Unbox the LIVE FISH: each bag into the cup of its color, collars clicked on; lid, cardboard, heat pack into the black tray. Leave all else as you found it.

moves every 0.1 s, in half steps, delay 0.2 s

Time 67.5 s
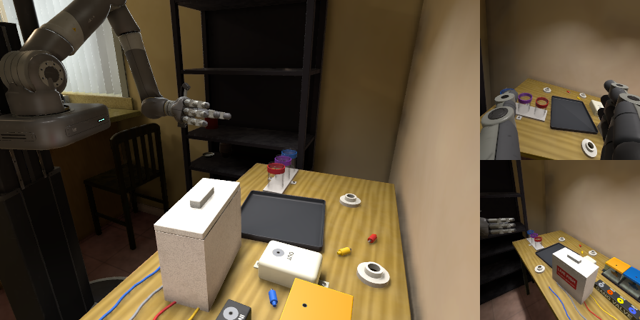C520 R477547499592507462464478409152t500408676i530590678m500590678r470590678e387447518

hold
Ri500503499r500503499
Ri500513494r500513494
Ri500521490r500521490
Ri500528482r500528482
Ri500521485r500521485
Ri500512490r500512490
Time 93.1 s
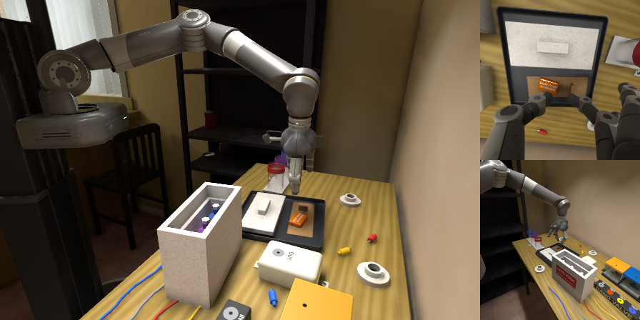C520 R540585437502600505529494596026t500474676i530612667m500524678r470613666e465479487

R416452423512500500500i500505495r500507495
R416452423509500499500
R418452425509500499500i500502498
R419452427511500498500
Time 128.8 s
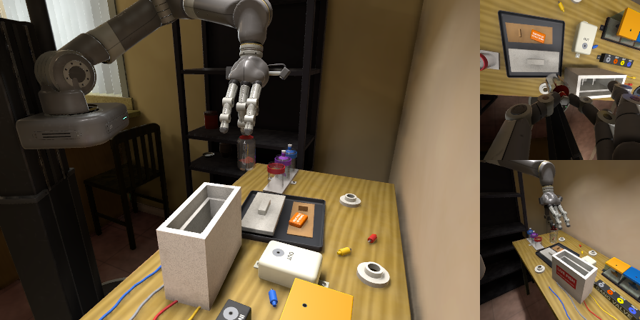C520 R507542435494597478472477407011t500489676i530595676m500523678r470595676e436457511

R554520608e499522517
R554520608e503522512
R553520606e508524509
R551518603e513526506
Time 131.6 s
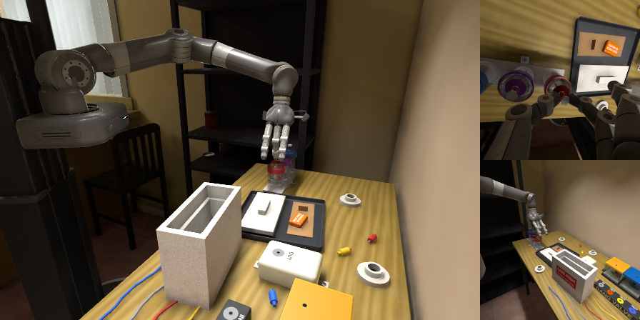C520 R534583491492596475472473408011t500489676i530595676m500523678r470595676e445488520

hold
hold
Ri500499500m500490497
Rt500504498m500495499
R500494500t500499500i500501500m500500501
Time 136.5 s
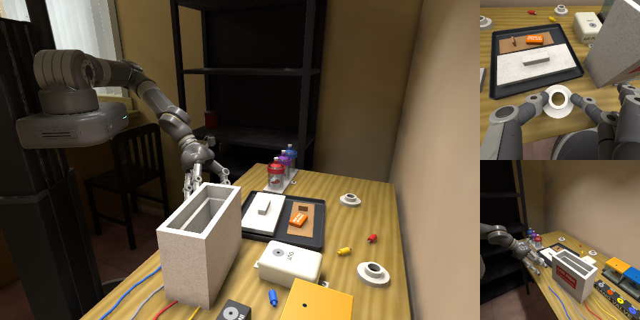C520 R484596448555572458441498419039t500468676i530607670m500530678r470607670e385512546

R587446575502474499500i500495502r500493503
R587448575502474499500i500497501r500494503
R587448575501474497500i500496501
R584450574501474497500
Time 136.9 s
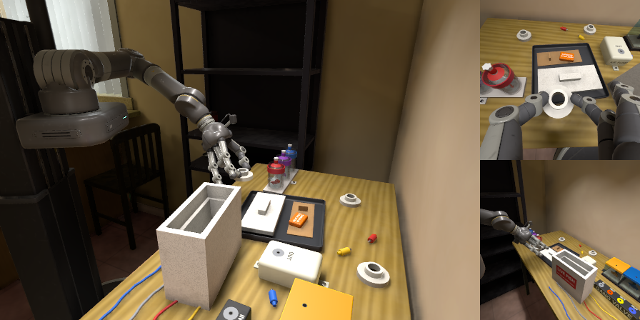C520 R503583464561572468456498410039t500468676i530598675m500530678r470599674e389502546

R580454572500474500500
R572466563500478500500
R561484553502482499500
R540508536502486499500
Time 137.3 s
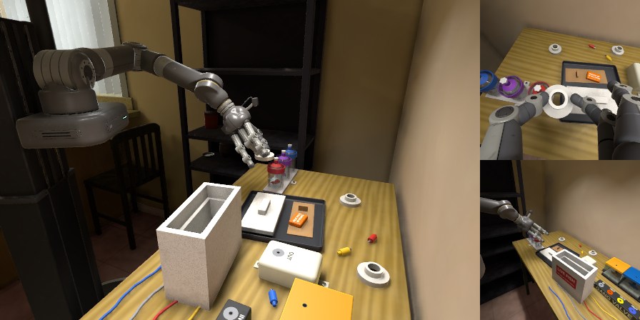C520 R521572480566572481475497403039t500468676i530594676m500530678r470595676e395496544

R521526517
R509522506
R501508502
hold
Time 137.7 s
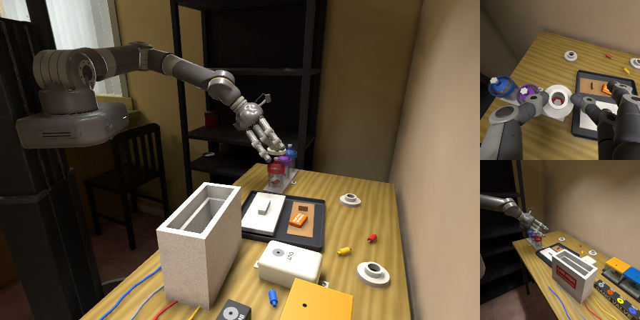C520 R531572489568572487484498401039t500468676i530594676m500530678r470595676e401497544

hold
R499514496500498500500
R498526494499498498500
R498532494
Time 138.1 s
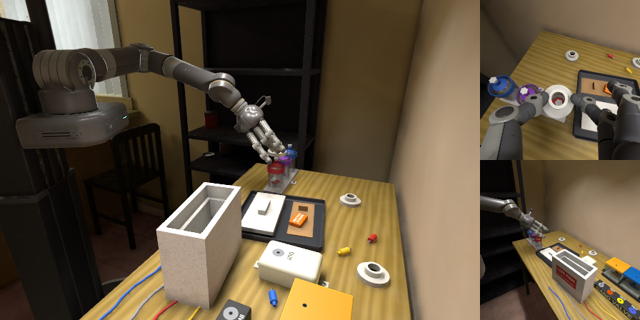C520 R531573489568572488484498401039t500468676i530594676m500530678r470595676e401498544

R499532498
R500530500
R500526500
R499522498
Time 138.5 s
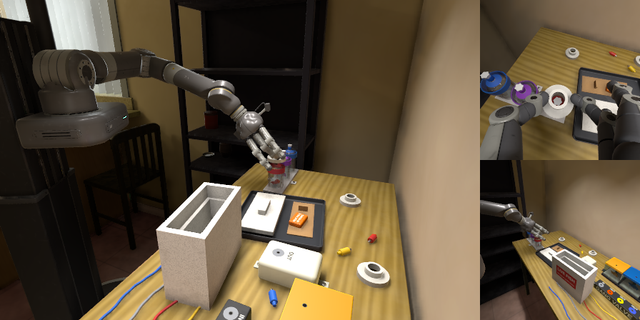C520 R531580488569572488485498401039t500468676i530594676m500530678r470595676e401503544

R499524498
R500526500
R500526500
R499526498
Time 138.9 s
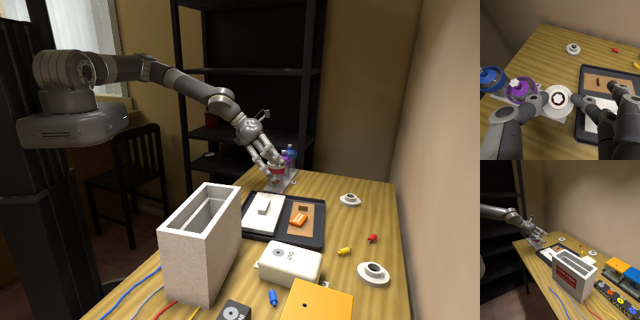C520 R531585488569571488485498401039t500467676i530594676m500530678r470595676e402507544

hold
hold
R500530500
R500536500
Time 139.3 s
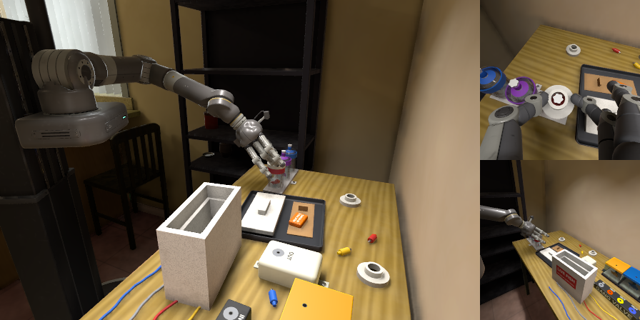C520 R531586488570570488485499401039t500467675i530594676m500530678r470595676e401509544

hold
hold
R500516500t500507498i500503499m500489497r500502499
R502498499t500499500i500512494m500498499r500514492e504490499
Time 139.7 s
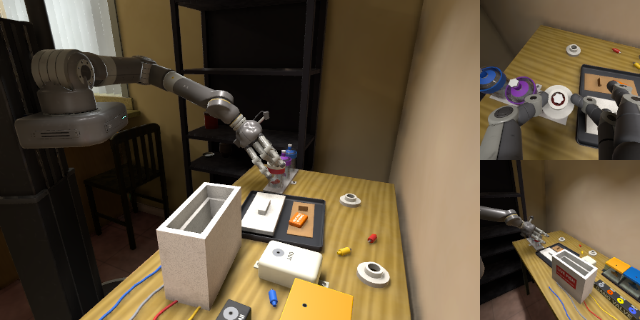C520 R531586488571570488485499401040t500467675i530594676m500530678r470595676e401510544

R507476496499498506500t500491500i500522488m500508500r500522487e509482499
R520460490t500489501i500521487m500512501
R554468477500494500500t500489501i500516489m500512501r500516489
R588490466500490500500t500493500i500512490r500511491
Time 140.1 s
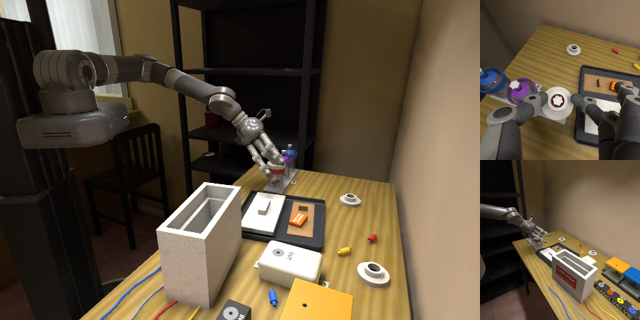C520 R532583487569572489486498401045t500464675i530609669m500532677r470610668e402508544

R608512456500488500500t500497500
R615524453500488500500i500505496
R616530451500486500500r500504496
R615532453501486497500
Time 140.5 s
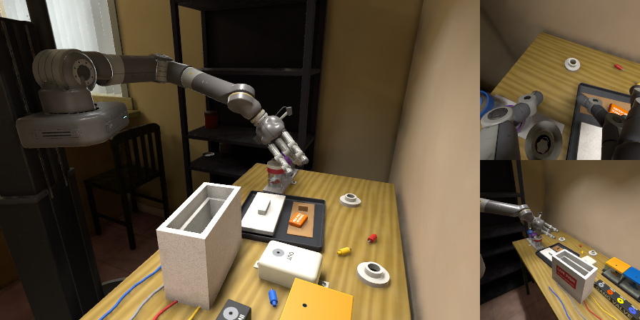C520 R552582480569572493493498400063t500456676i530623658m500542678r470622660e420508538

R613532453501488497500
R608530456502488499500
R595530462502490499500
R577530469501492497500
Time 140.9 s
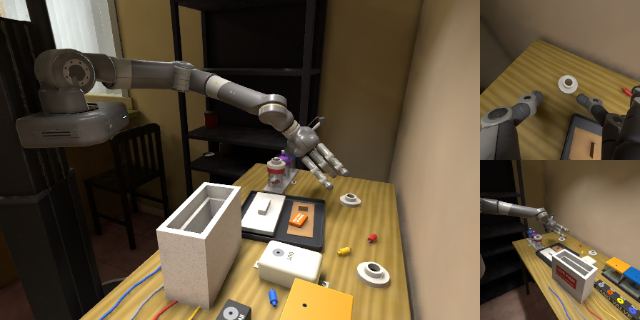C520 R574588471569572499501497400063t500456676i530625657m500542678r470622660e444515522

R553530479501494497500
R533528488501496497500
R516518495
hold
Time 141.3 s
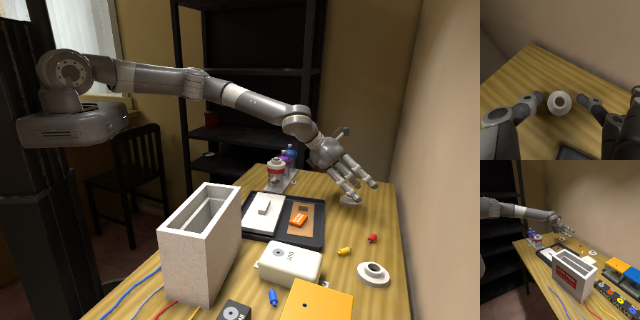C520 R592596464569572504508498400063t500456676i530625657m500542678r470622660e459520505

hold
hold
R499518498t500504500m500496500r500503497
R497536499t500505500m500495500
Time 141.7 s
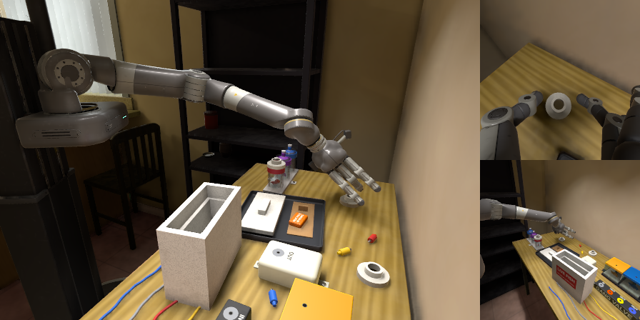C520 R594597464570572504508498400063t500456676i530625657m500542678r470622660e460522503

R497546499t500505500m500495500
R497544499t500505500m500495500
R497538499t500505500m500495500
R500526500t500505500m500494500
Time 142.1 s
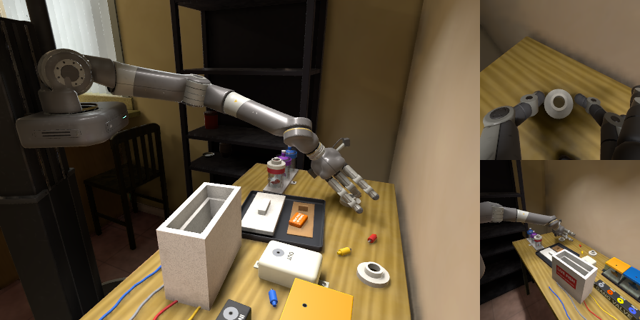C520 R593605463570572504508498400055t500460676i530625657m500538678r470621660e460526502

R500514500t500505500m500494500
Rt500505500m500494500
Rt500505500m500494500
Rt500505500m500494500
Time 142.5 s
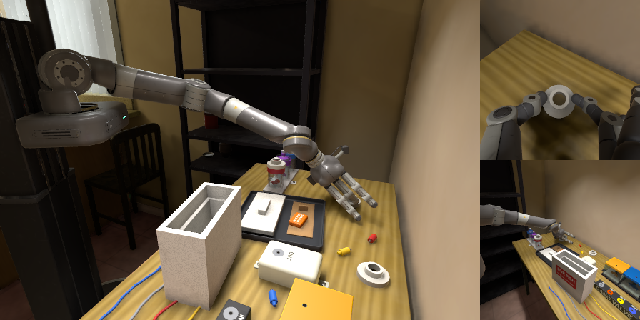C520 R593610463570572504508498400044t500465676i530625657m500532678r470621660e460529501

Rt500505500m500494500
Rt500500499m500494500
Rt500502499m500497499
Rt500505498i500497503m500493497r500502498
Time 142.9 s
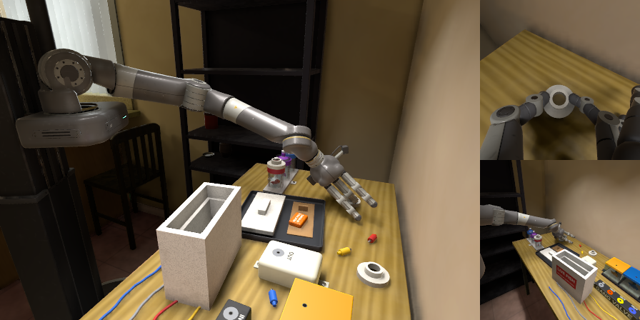C520 R593610463570572504508498400034t500469676i530625657m500526679r470621660e460529501

R501496502t500509498i500493506m500489496r500498502
R498478504500498500500r500494505
R493456512t500506499i500492506m500494499r500492506
R479442530501494502500t500504499i500492506m500496499r500494504
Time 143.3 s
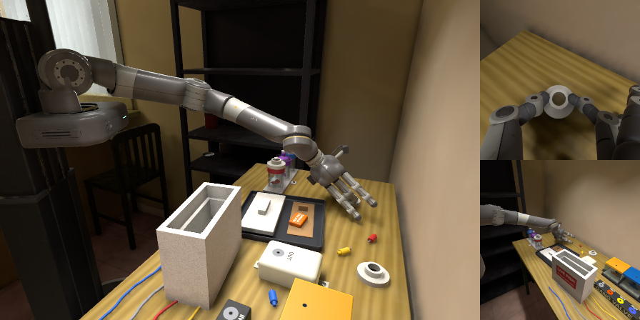C520 R593609464570572504508498400032t500469676i530621660m500524678r470619662e460529501

R466438551501488502500t500505499i500492506m500495499
R454442568500484500500i500492505m500494498r500497502e458466561
R444446582498482501500i500493504m500493498r500494504
R441448589498482501500t500506498i500493504m500491497r500492505
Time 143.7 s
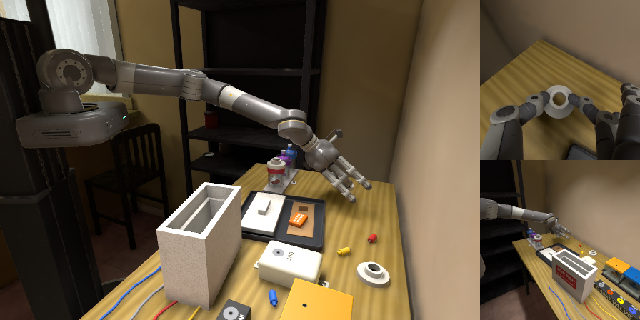C520 R587596472569572509515498401032t500469676i530612667m500525678r470612667e456521508

R439450590500482500500t500507498i500492505m500490497r500493504
R439452590501480502500t500508498i500492505m500489497r500494503
R440452591501480502500t500509497i500493504m500488496r500494503
R439452590501480502500r500494503
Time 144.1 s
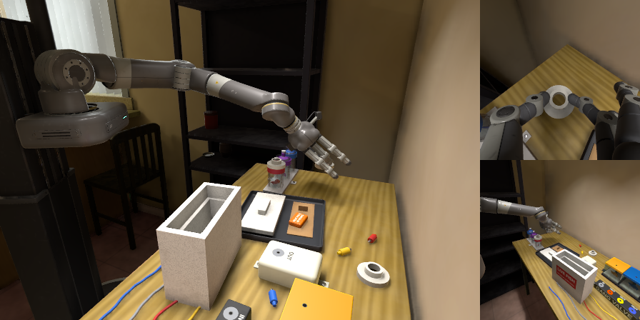C520 R574585491568571518528497404032t500469676i530603672m500524678r470604672e444514522

R439454590501480502500t500510497r500494503
R441456586498480501500i500498500r500495502
R446460583498482501500
R453472574501484502500i500498501r500497501
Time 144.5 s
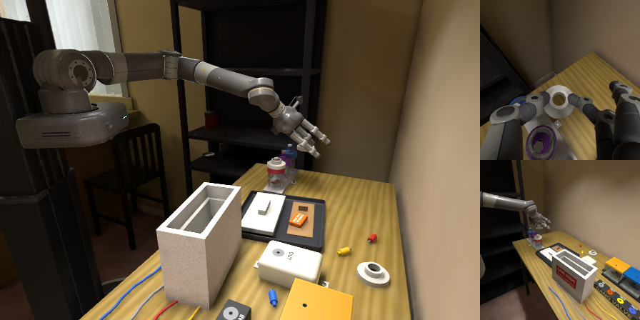C520 R561574511564572528542498409031t500469676i530598675m500524678r470598675e431504532

R458490561501486502500
R473512539500490500500
R487526520t500507498i500498501m500492498
R495522508t500505499i500501499m500496499r500502499
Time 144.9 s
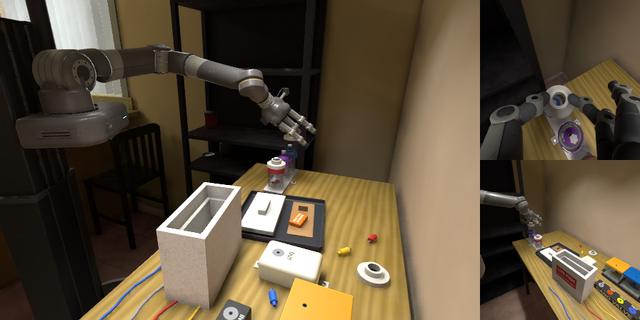C520 R551570526560572535552498415031t500469676i530596676m500524677r470595676e420499537

Ri500505497r500506498
Ri500507496r500507497
Rt500504499i500507496m500495499r500507497
R502504499
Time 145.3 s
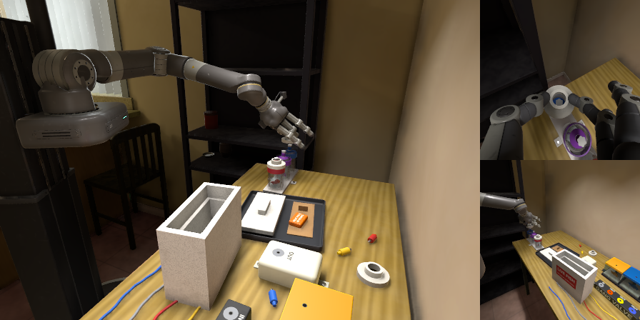C520 R550573528560572535553497415032t500469676i530597675m500525678r470598675e418501538

R502514499501500502500i500504498m500494499r500503498
R502524499
R502532499
R502532499
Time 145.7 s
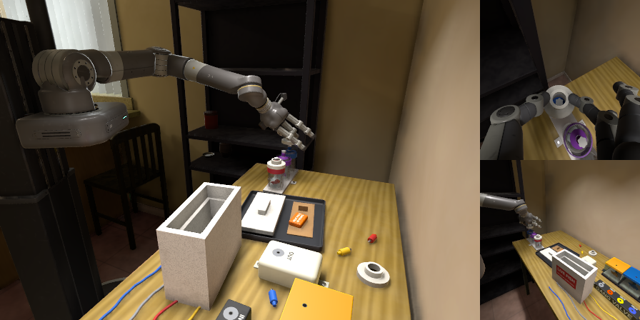C520 R550575528560572535553498415032t500469676i530604672m500525678r470603672e419502538

R500526500
R500524500
R500524500
R500526500
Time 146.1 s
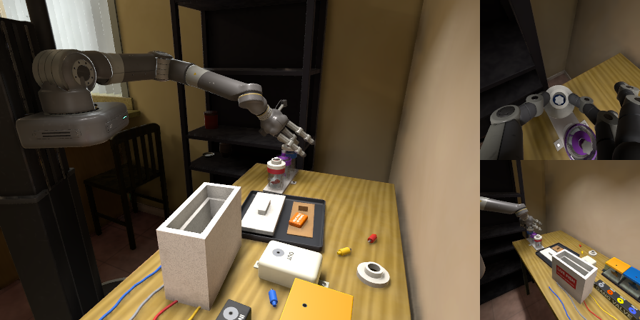C520 R550582528559572536553498415032t500469676i530605671m500525678r470604672e420505538

R499526498
R500528500t500506499r500501500e502524499
R498530501i500498501m500492498r500499501
R498528501t500508498i500495503m500491498r500496502
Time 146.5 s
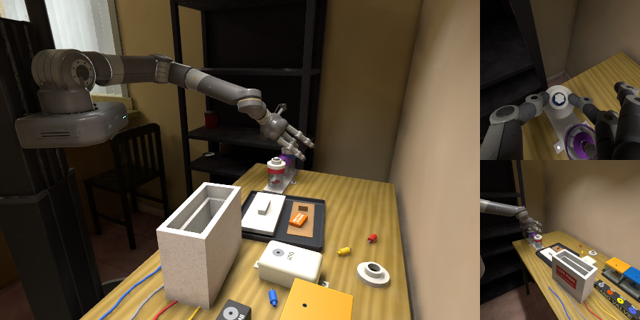C520 R550585528561571536553498415033t500468676i530605671m500524677r470604672e420508538

Ri500493504m500490497r500495503
Rt500509498i500493504m500488497r500495503
Rt500510498m500487497r500495502
R498532501i500496502r500497501
